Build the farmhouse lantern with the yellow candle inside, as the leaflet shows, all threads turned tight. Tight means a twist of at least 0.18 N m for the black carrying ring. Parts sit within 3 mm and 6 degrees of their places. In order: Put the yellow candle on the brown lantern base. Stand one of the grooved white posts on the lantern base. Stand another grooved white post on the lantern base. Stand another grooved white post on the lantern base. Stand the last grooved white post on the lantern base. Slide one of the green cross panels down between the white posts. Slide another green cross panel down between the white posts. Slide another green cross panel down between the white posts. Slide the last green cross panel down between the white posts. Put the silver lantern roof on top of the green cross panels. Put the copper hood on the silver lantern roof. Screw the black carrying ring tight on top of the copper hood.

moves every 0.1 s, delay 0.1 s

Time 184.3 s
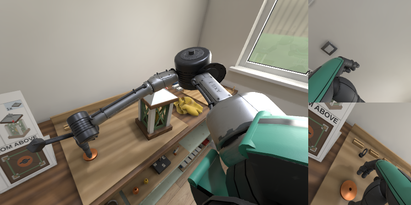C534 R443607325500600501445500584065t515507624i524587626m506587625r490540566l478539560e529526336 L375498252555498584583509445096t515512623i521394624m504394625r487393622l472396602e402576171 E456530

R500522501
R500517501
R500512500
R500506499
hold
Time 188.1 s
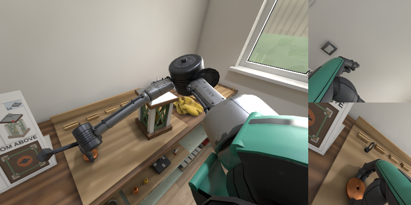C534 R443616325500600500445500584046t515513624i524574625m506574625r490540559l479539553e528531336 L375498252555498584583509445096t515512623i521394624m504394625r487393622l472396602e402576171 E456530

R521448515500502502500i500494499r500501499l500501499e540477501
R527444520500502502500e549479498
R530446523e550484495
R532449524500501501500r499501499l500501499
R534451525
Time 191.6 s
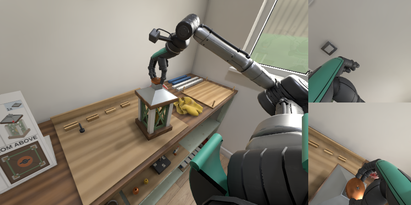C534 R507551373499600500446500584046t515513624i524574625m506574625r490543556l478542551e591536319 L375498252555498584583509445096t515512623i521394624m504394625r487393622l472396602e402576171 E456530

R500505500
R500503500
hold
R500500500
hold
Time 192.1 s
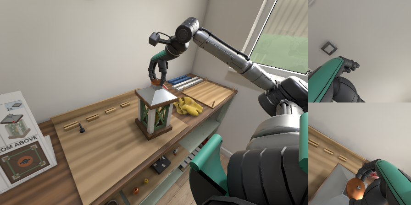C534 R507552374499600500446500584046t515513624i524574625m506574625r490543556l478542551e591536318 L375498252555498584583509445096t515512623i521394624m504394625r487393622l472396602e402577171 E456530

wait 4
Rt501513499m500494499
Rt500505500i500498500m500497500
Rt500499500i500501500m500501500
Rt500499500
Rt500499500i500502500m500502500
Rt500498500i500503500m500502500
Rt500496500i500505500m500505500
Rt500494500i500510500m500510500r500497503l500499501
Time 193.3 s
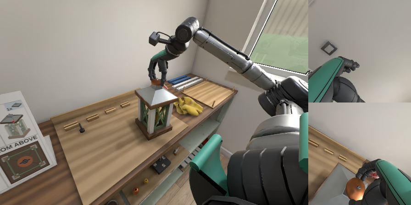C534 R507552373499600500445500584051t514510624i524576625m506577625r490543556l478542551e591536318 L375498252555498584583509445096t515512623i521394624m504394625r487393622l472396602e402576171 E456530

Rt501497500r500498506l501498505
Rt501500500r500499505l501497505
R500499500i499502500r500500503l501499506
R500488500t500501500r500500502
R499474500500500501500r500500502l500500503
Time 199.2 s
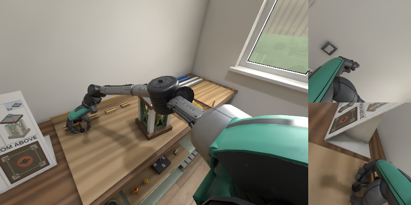C534 R419617357499600500406499466038t515520624i523573625m506573625r490540566l479539560e512546331 L375498252555498584583509445096t515512623i521394624m504394625r487393622l472396602e402576171 E456530

Rt500505500i500496500m500495500
Ri500496500m500495500
Rt500505500i500496500m500495500
Rt500505500i500496500m500495500
Rt500505500i500496500m500495500
Rt500506500i500495500m500495500
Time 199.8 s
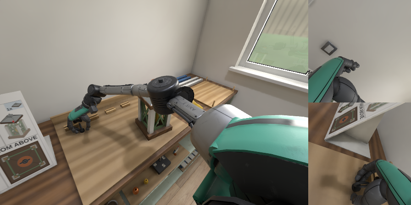C534 R419617357499600500406499466029t515523625i523568625m506567625r490540566l479539560e512546331 L375498252555498584583509445096t515512623i521394624m504394625r487393622l472396602e402576171 E456530

R500501500t500506500i500495500m500495500
Rt500507499i500495500m500495500
Rt500508499i500495500m500495500
Rt500507499i500495500m500494500
Rt500503499i500500499m500499499
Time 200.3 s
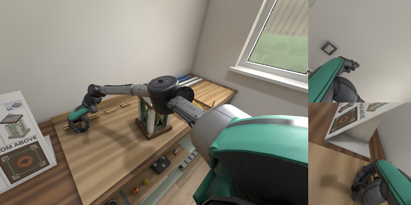C534 R419617358499600500406499466017t515528625i523561625m506560626r490540566l479539560e512546331 L375498252555498584583509445096t515512623i521394624m504394625r487393622l472396602e402576171 E456530

Rt500510497i499497499m500497498r500500499l500500499
Rt501518494i499494497m500494496r500500497l500500497
R500499499t502523493i499491497m499491496
R501489499i499490497m499491496r500500497
R502475498t502516495i498491497m499492496r500500497l501500498e508483505
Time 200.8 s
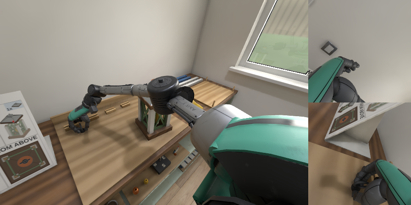C534 R419617357499600500406499466014t515531624i524560625m506558625r490540564l479539557e512546331 L375498252555498584583509445096t515512623i521394624m504394625r487393622l472396602e402576171 E456530

R506461494t501512496i498491497m500494497l501501498e516473508
R510453489t501512497r500500497l501501498e523468509
R515450485m500495498r500500497l500500498e527468509
R517450483t501515496m500494498l500500498e529469506
R518451481t502517494i498490496m500493497r500501497l500500498e530470503
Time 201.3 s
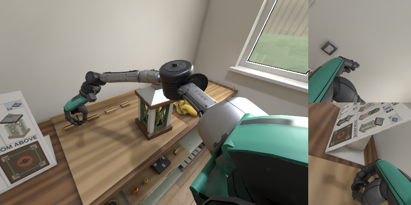C534 R423599353499600501406499466013t515531624i524560625m506557625r490540560l479540554e521533335 L375498252555498584583509445096t515512623i521394624m504394625r487393622l472396602e402576171 E456530

R519455480t502519493i498489496l500501498e527475502
R516465484m500492496e522480500
R511477489r499501499l500501499e512487499
R504487495t502518494r499501499l500501499e506493499
Rt501512497i498492498m500495498
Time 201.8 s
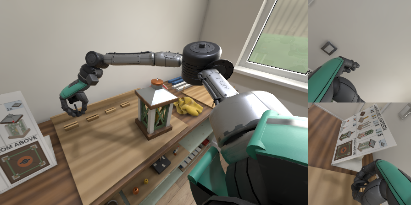C534 R431579345498600501406499466012t515531624i524560625m506557625r490541557l479541552e534521336 L375498252555498584583509445096t515512623i521394624m504394625r487393622l472396602e402576171 E456530

Rr500501499
Ri498491497r500501499
R501499500t502513496
R501495499e502508502 L501495499e500496500
R500488499e503512502 L501488499e501489499
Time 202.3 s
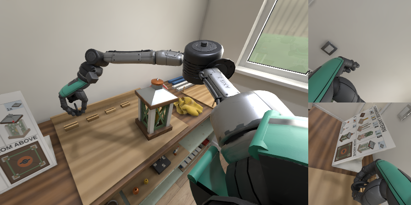C534 R431578345499600500406499466013t515530624i524560625m507557625r490543556l478542551e534521336 L375498252555498584583509445096t515512623i521394624m504394625r487393622l472396602e402576171 E456530

R500481500e502510501 L502481499e502481498
R501475500e501504499 L502476499e502476498
R501472500e499501498 L501472499e501473499
R500474500e498496497 L500474499e502474499
R500477500500500500500e498493496 L500476500e503475499
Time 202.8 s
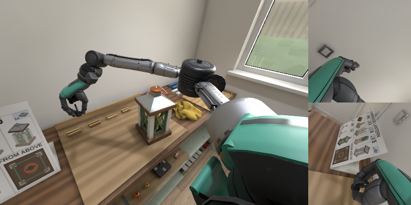C533 R429576347499600500406499466013t515530624i524560625m507557625r490543556l478542551e532533338 L374497254555498584583509446096t515512623i521394624m504394625r487393622l472396602e400575173 E456530

R500479500e498490496 L500479501500500500500e504477499
R500477500e498489496 L500477500e503476499
R500478500e497489496 L500478500e503477499
R500478500e497489496 L500477500e502476499
R500479500e497489496 L499479501e502478499
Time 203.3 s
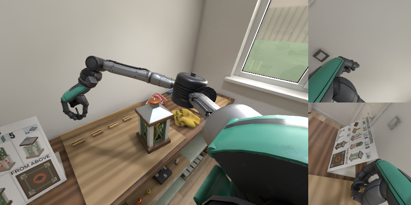C531 R426577349499600500406499466013t515530624i524560625m507557625r490543556l478542551e528541339 L371497256555498584583510446096t515512623i521394624m504394625r487393622l472396602e398575175 E456530

R500481500e497490496 L499481501e503479499
R500480500e496490496 L499481501e503479500
R500479500e495491495 L500479500e502478500
R500482500e495493495 L500481500e503480500
R500488500e495496494 L500488500e505485499
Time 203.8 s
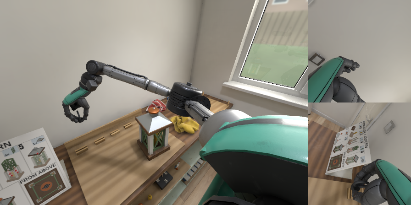C530 R424579351499600500406499465013t515530624i524560625m507557625r490543556l478542551e524548338 L369499258555498584583510446096t515512623i521394624m504394625r487393622l472396602e398576177 E456530

Re496501496 L499494500
hold
hold
hold
hold
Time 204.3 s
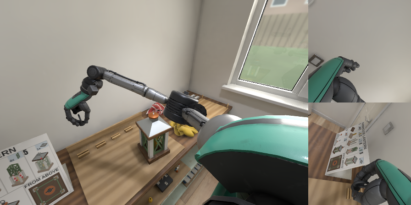C530 R424582352499600500406499465013t515530624i524560625m507557625r490543556l478542551e522554337 L368501259555498584583509446096t515512623i521394624m504394625r487393622l472396602e398578177 E456530

L501499500
B500493500
B500480500
B501466501
R506500505499500500500 B501460501
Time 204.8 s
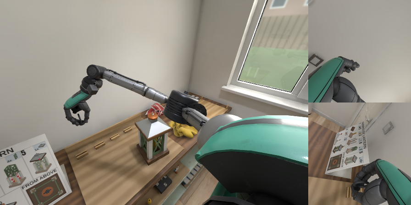C530 R424581352499600501406500465013t515530624i524560625m507557625r490543556l478542551e523553338 L368502259555497584584509446096t515512623i521394624m504394625r487393622l472396602e399578178 E456530

B501464501
B500476500
hold
hold
hold
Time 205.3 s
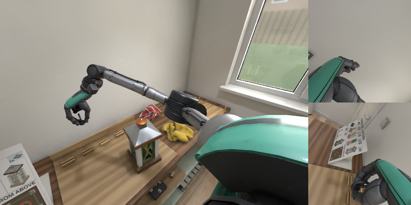C531 R423581351498600499406498466013t515530624i524560625m507557625r490543556l478542551e520553335 L368500259555499584583510446096t515512623i521394624m504394625r487393622l472396602e396577175 E456530

hold
hold
hold
hold
R499499499
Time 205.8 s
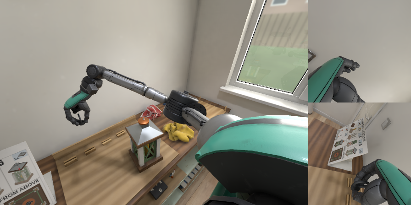C530 R424581352499600500406499465013t515530624i524560625m507557625r490543556l478542551e521553336 L368501259555498584583510446096t515512623i521394624m504394625r487393622l472396602e397577176 E456530

hold
hold
R509498501500495500500
R521497505500489500500
R536496509501482500500
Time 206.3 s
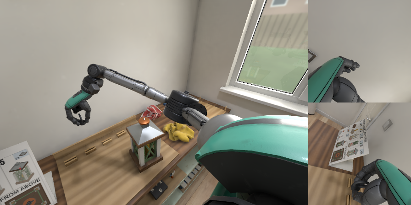C530 R426581352499600500408499461013t515530624i524560625m507557625r490543556l478542551e523553338 L368501259555498584583509446096t515512623i521394624m504394625r487393622l472396602e399578177 E456530

R545495510501476499500t503514496i498490497
R552494511501474499500
R555494511500474499500t503516495i498489496
R557495512500475499500t502518494i498488495m499494497
R558496514499477499500t502519494
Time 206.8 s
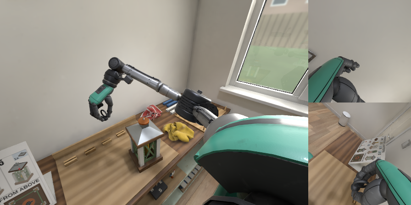C530 R450579357500600502431501428013t517530624i524560625m507557625r490543556l478542551e533553339 L368501259555498584583510446096t515512623i521394624m504394625r487393622l472396602e398577177 E456530

R558497515499478499500i497488495e524494501
R558499515499479499500e523493501
R558502515499480499500e523494500
R554506514498482500500e524492499
R541510511498488500500e520494498
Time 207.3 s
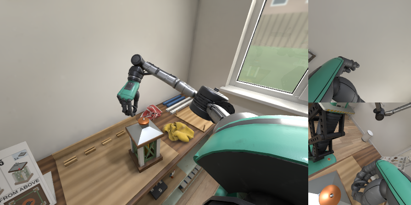C530 R479579365499600500462500408013t516531624i523560625m506557624r490543556l478542551e546551339 L368501259555498584583510446096t515512623i521394624m504394625r487393622l472396602e398577177 E456530

R525512507499493500500
R511509503
hold
hold
hold
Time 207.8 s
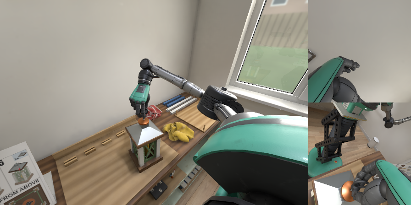C530 R488583367499600499470499404013t516531624i523560625m506557624r490543556l478542551e552550339 L368501259555498584583509446096t515512623i521394624m504394625r487393622l472396602e398578177 E456530

hold
R500501501500500499500t501519494m500495498
R499503501
R498505501
R498505501 L500500500
R499505501501500500500
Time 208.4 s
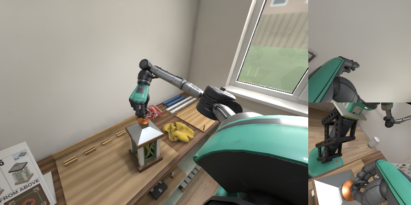C530 R488584368500600499470499404012t515531624i523560625m506557625r490543556l478542551e551550339 L368501259555498584583510446096t515512623i521394624m504394625r487393622l472396602e398578177 E456530

R500504500
R500505500t501512497i499490497m501497499
R500504500
R500503500
Rt502513496
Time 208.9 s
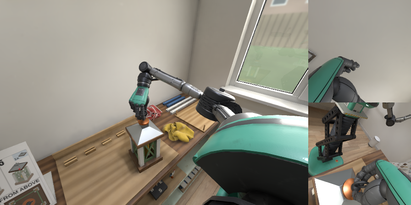C530 R487587368500600500470500404013t515530624i524560625m506557625r490543556l478542551e551551339 L368501259555498584583510446096t515512623i521394624m504394625r487393622l472396602e398578177 E456530

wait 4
R501500500
hold
hold
hold
R501500500500505500500
R501500501500514500500
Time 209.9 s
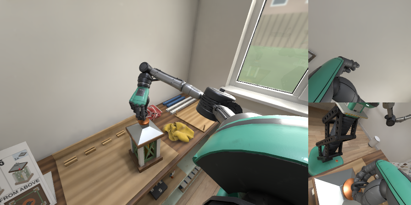C530 R487587368500600500470500404013t515530624i524560625m507557625r490543556l478542551e551551339 L368501259555498584583510446096t515512623i521394624m504394625r487393622l472396602e398578177 E456530

R501500501500527499500t502515496i498490496m499496498
R501500501500538500500t503514496
R502500501500545500500t504516495i498489496m499495498
R502500501500548500500t505518495i497489496m500494498
R501500501500549500500t505519494i497488496
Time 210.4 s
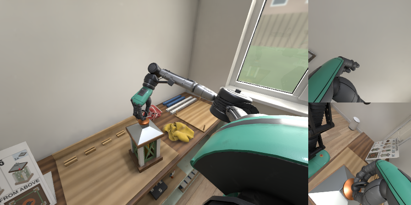C530 R488587368500600500428500430013t514530624i524559625m506557625r490543556l478542551e564551335 L368501259555498584583510446096t515512623i521394624m504394625r487393622l472396602e398578177 E456530

R501500501500549501500m500494497
R502500501500549501500i498487495
R502501500500549500500
R501501500500548500500
R501500500500548500500
